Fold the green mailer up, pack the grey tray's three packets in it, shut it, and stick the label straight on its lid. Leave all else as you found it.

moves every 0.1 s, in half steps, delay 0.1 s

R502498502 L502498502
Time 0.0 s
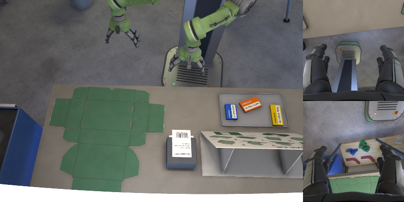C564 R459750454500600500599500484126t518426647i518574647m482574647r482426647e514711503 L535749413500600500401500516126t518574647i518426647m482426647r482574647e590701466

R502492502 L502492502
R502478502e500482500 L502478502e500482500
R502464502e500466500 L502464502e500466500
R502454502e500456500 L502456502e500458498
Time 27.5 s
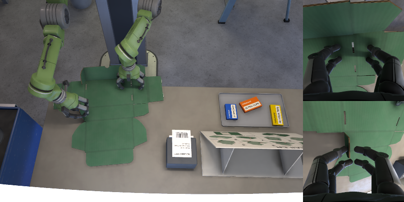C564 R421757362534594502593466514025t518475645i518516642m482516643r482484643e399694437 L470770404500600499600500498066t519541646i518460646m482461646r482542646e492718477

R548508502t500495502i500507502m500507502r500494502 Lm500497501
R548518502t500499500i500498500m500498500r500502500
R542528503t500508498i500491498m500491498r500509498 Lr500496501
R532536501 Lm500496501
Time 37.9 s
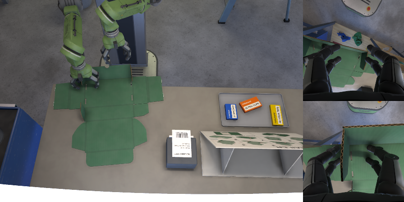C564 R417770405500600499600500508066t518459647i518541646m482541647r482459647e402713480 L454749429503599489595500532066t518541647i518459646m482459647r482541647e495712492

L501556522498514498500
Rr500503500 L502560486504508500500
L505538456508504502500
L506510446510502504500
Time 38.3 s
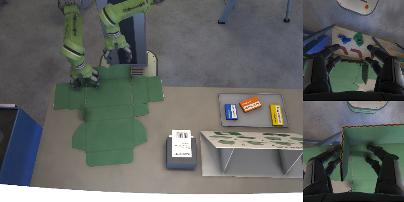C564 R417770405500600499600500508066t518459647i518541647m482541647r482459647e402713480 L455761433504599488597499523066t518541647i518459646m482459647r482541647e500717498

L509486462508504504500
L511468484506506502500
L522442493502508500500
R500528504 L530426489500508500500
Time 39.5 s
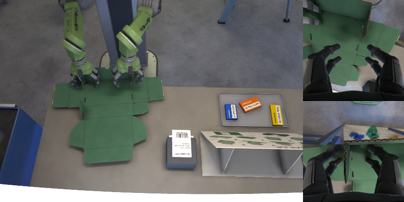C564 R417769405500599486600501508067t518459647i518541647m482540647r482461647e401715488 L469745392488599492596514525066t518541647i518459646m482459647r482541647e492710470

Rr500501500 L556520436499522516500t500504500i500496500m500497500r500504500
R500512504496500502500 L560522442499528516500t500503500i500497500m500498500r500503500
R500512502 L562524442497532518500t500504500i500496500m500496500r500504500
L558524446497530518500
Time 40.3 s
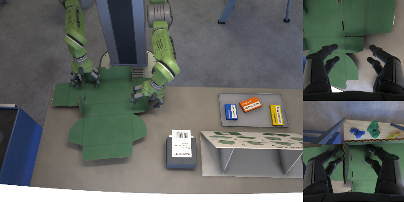C564 R417770406499598479600502508066t518459647i518541646m482540646r482460646e400716494 L488752373467594498594533497077t518546647i518454646m482454647r482546647e502704450

Ri500503501r500500501 L498504500t500499500i500501500m500501500r500499500
L500528500500500502500
L502550500500500506500
Rr500499500 L500560500500502508500
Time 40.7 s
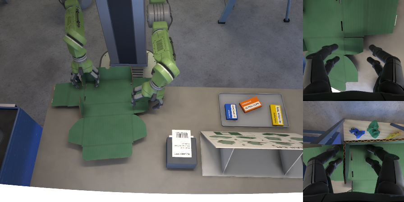C564 R417770406500598479600502508067t518459647i518541646m482541646r482460647e400716494 L487756373466594498594534497076t518546647i518454646m482455647r482546647e502705450

L498558498500502506500
Rr500498500 L484536497
R500512502502500502500 L470516497
R500510500508500502500i500503501 L462504497498500500500
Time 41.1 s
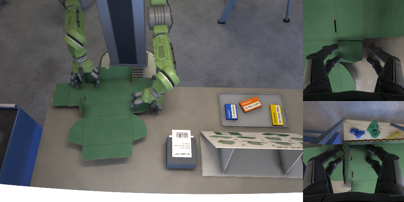C564 R417770406500598479600502508066t518459647i518541646m482541646r482460646e400716494 L485766372463593499593537496075t518546647i518455646m482455647r482546647e502707449

R498510500516500501500 L462500499
R498510498520500501500 L478500499
R500510498520500501500 L490498498500498500500t500500499i500503500m500503500r500497500
R500512498518500501500 L490488488500492494500t500495500i500507500m500507500r500493500
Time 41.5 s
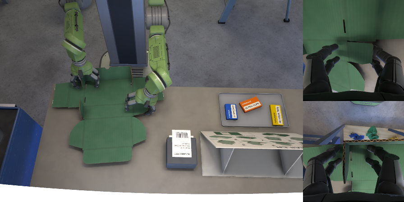C564 R417770405500600490600501508067t518459647i518542646m482541646r482459646e401715488 L479766371463593498593537496077t518547647i518455646m482455647r482545647e500708449

R498514500516500501500 L483476479500486490500t500486499i500519498m500519498r500481498
R498520502510500502500 L479470477500490492500t500476497i500532494m500532494r500468494
R498528504 L479472481500496496500t500476495i500532491m500532491r500468491
R498530506502500502500i500501502 L476474487t500500501i500493502m500493502r500506502
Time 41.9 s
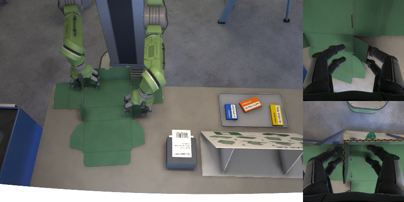C564 R417770405500600499600500508067t518459647i518542646m482541646r482459646e402713481 L476761367468595496595532503036t518530645i518478643m482478644r482524644e497706447

Ri500501502r500500501 L470482491t500506503i500485505m500484505r500516505
Rm500500501 L462490491r500521505
Rt500501500m500501501r500500502 L456498491t500499501i500497501m500497501r500509502
Ri500501502 L452506494t500496499i500506499m500507499r500494499
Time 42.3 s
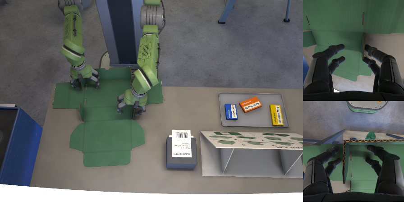C564 R417770405500600499600500508067t518459647i518542646m482540646r482458646e402713480 L469758365468595496595532503047t518533647i518470647m482469647r482535647e494704444

Rr500501502 L452516494t500489497i500516496m500517496r500480496
L458530493t500489497i500517495m500518495r500477494
Ri500500502 L466536493t500496499i500505499m500505499r500491498
L476538497t500497500i500503500m500503500r500495499
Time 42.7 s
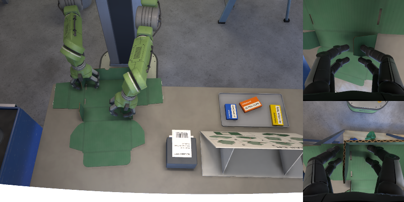C564 R417770405500600498600500508067t518459647i518542646m482541647r482459647e402713480 L460762364469595496595532503023t518523644i518484643m482485643r482517643e490703443

L484536497t500502503i500491504m500490504r500508504
L492524498m500492503r500507503
R498530506 L500508500
Ri500500502 L508496502500500496500t500504502
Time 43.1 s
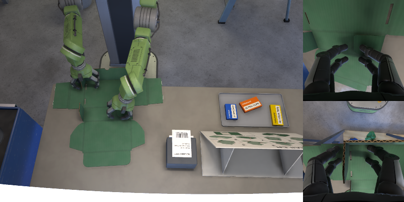C564 R417770405500600498600500508066t518459647i518541646m482540647r482458647e402713480 L457767364469595496595532503028t519521646i518477646m482477646r482523646e489703442

Rr500502501 L518480501500500492500t500501501i500502500m500502500r500498500
L526468499500500486500t500497500i500506499m500506499r500494499
Ri500499502 L528472497501500484500t500491497i500512496m500512496r500488496
Rm500502500 L516484497500500490500t500499500i500501500m500501500r500499500
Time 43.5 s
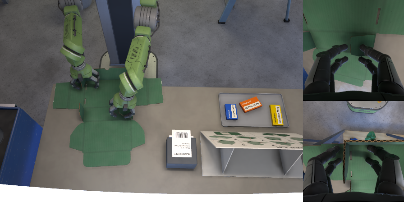C564 R417770405500600499600500508067t518459647i518542646m482541647r482459647e402713480 L462762364476597496597524503026t519521647i518480646m482480646r482520646e489703443

L506496498500500496500i500497501m500497501r500503501
hold
hold
Ri500498502r500502501
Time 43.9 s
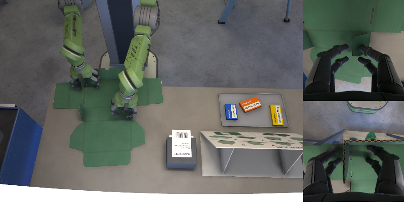C564 R417770405500600499600500508067t518459647i518542646m482541647r482459647e402713480 L463761364479598496598521503026t519521647i518479646m482479646r482521646e489702442

L498500498
hold
L496500498
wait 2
Ri500497502
Rr500503501
Rm500501500 L508498498500500494500t500501499i500499500m500499500r500501500
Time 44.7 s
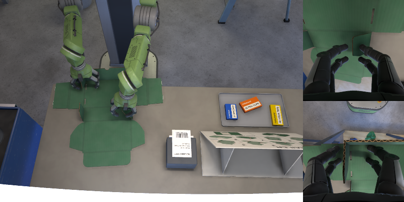C564 R417770405500600499600500508067t518459647i518542646m482541647r482459647e402713480 L463760364479598496598521503027t519522647i518479646m482479646r482521646e489702442

L522492495501500482500
L532492493503498478500t500500499
L534498493503494480500t500499500
L534504493505492484500
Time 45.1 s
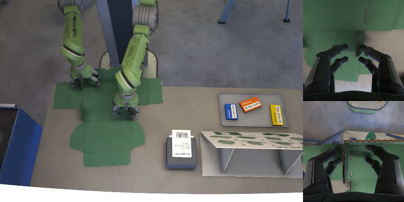C564 R417770405500600499600500508067t518459647i518542646m482541647r482459647e402713480 L467759364489599496599511503029t519522646i518478646m482478646r482522646e488700441

L534506493506492486500
Ri500496502 L526504493504494490500
L512504496502496494500
R498520506m500500501 L502502498
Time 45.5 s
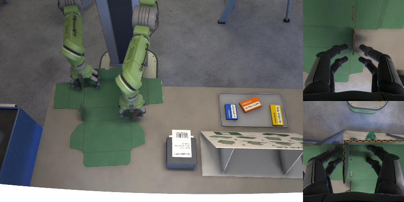C564 R417770405500600499600500508067t518459647i518542646m482541647r482459647e402713480 L475760363499600499600501509028t519521646i518478646m482478646r482522646e488698439

R500500504
R502492500t500495500i500502502m500504500r500499501
R508492494i500503501r500496500
R512494490t500495500i500505500m500504499r500494499
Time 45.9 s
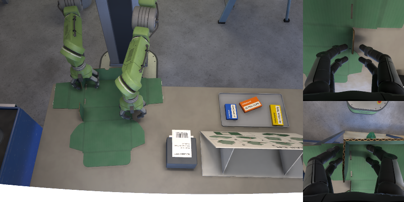C564 R417769404500600500600500508066t518459647i518540648m482542647r482460648e402712480 L475760362500600500600500510028t519521646i518478646m482478646r482522646e488698438

R512496488t500495500i500507498m500505499r500492499
R512498486t500495500i500507498m500505500
R512500486500498500500t500493500i500508499m500507500r500492500
R512500486t500496500i500505499m500504500r500496500
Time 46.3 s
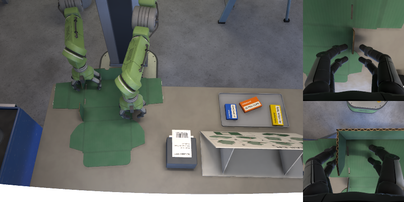C564 R420768401499600500600501508080t518452647i518547647m482548646r482452647e404711477 L475760362500600499600500510028t519521646i518478646m482478646r482522646e488698439

R512500486t500493500i500508500m500507500r500492500
R512500486t500497500i500504500m500503500r500497500
R512500488t500493500i500508500m500508500r500492500
R512498488t500498500i500502500m500503500r500498500
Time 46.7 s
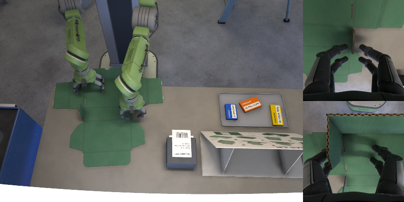C564 R422769398499600500600501509095t518445647i518555647m482555647r482445647e405711473 L475760362500600500600500510028t519521646i518478646m482478646r482522646e488698439

R512500486t500494500i500507500m500507500r500493500
R512500486t500498500i500502500m500503500r500497500
R512500486t500493500i500507500m500507500r500492500
R512502488t500497500i500503500m500503500r500497500
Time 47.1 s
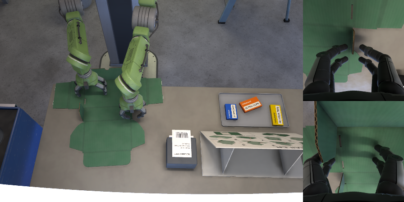C564 R425769394499600500600501509106t518439647i518561647m482561647r482439647e406710469 L475760362500600500600500510028t519521646i518478646m482478646r482522646e488698439

R510506490500498500500t500492500i500508500m500507500r500493500
R506516494t500492500i500508500m500508500r500492500
R504530496
R500536504i500503500m500504500
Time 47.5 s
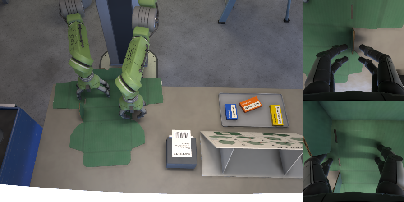C564 R427770391499600500600501510122t518431647i518569647m482568647r482431647e407709466 L475760362500600500600500510028t519521646i518478646m482478646r482522646e488698439

Ri500501500
hold
Rr500501500
R498534508
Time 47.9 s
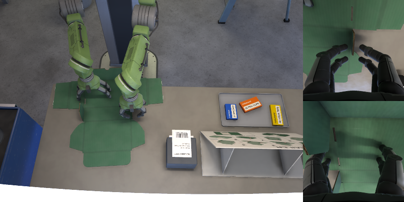C564 R427770391500600499599500510126t519428646i518572647m482572647r482427647e407709465 L475760363500600499600500510028t519521646i518478646m482478646r482522646e488698438

hold
Rm500501499r500501500
Rt500501500 L502500498
hold
Rr500501500
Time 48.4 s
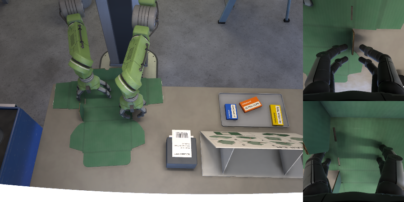C564 R427770391500600500599500510126t519428646i518572647m482572646r482428646e408709465 L475760363500600499600500510028t519521646i518478646m482478646r482522646e488698438

L500502498
Rt499501501
L500502496t500498500i500502500m500502500r500498500
L495504484502504500500t500496500i500505500m500505500r500495500
L491508474502508500500
Rm500500501r500502501 L493506480500506500500t500496500i500505500m500505500r500495500
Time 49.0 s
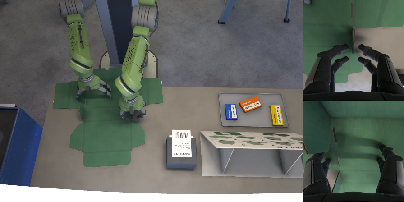C564 R427770391500600500599500510126t519428646i518572646m482572646r482428646e408709464 L475760361500600500600500508022t519519646i518481646m482481646r482519647e488697437

Lt500496500i500505500m500505500r500495500
L500500496t500496500i500505500m500505500r500495500
Lt500496500i500505500m500505500r500495500
Lt500496500i500505500m500505500r500495500
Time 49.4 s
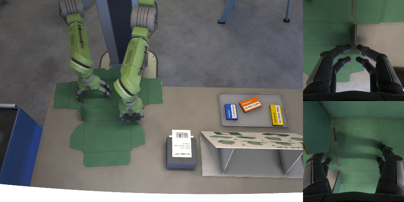C564 R427770391500600500599500510126t519428646i518572646m482572647r482428646e408709465 L474761359500600500600500506012t519514646i518486647m482486647r482514647e487695434

Rt499502501 Lt500496500i500505500m500505500r500495500
Ri500499500 Lt500496500i500505500m500505500r500495500
Lt500496500i500505500m500505500r500495500
Lt500496500i500505500m500505500r500495500
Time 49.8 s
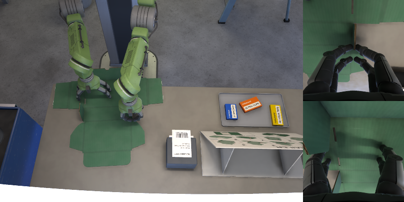C564 R427770391500600499599500510126t519428646i518572646m482572647r482428646e408709465 L474761359500600500600500506002t519509646i518492647m482492647r482508647e487695434

L498498502496500500500t500498499i500505498m500505498r500495498
Rm500499500 L496488512488500500500t500488493i500519489m500518489r500482489
Rr500502501 L495482524482500499500t500479487i500531479m500530479r500470479
Ri500499501 L495482532480500499500t500475484i500534475m500534475r500466475
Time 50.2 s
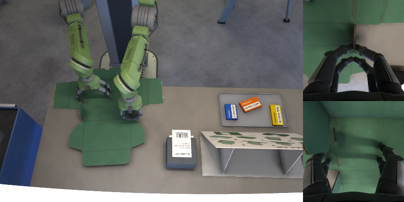C564 R427770391500600499600500510126t519428646i518572646m482572647r482428646e408709465 L474759361500600493600500506000t519508646i518494646m482495646r482505646e487698438

L497484534478500499500t500476486m500533477r500467477
L495490538478498499500i500534477
Rt499503501 L495494540480496499500
Ri500499501 L497500542482496497500
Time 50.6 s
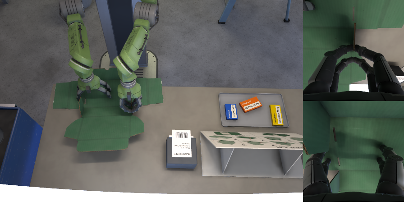C564 R427770391500600500599500510126t519428646i518572646m482572646r482428646e408709465 L473755367501597475600500507000t518507645i518494646m482495645r482505645e488708454

L497506542482494497500
L497510542480490499500
Rr500502501 L497516544480488499500
Ri500498501 L497520542482488497500
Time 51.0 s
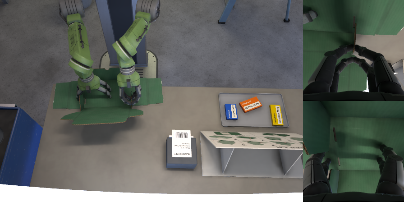C564 R427770391500600500599500510126t519428646i518572646m482572646r482428647e408709465 L472753375505591459599500513000t518507645i518494646m482495645r482505645e490715470

Rt498503502m500498501 L497524540482488495500
L499526540480488495500
L499526532484490497500
Rr500502501 L501518516492494498500
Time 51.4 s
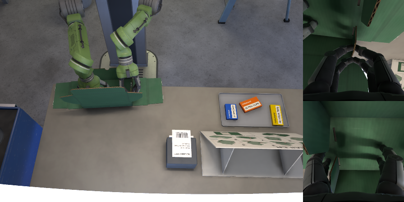C564 R427770391500600500600500510126t518428647i518572646m482572646r482428647e408709465 L472756384512583446598500521000t518507645i518494646m482495645r482505645e493720485

L500512504
Rt499504501
hold
R498526508i500498502
R498504508t499504501m500498501
